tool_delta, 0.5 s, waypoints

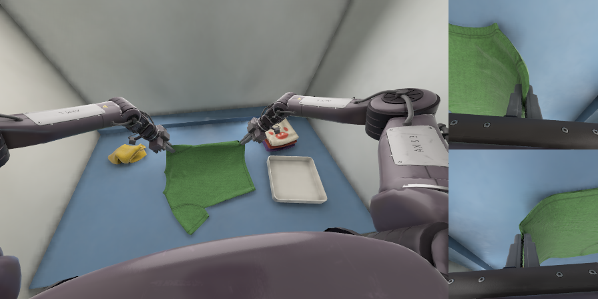R 97 586 477, -57 82 -4, 14 4 -99, 2. L -248 576 422, 33 94 10, -16 -4 99, 4. Base. Camera 689, 0 81 59, 100 0 0

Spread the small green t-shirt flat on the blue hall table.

R499502498501501501502 L500498498500500500499 B511500500
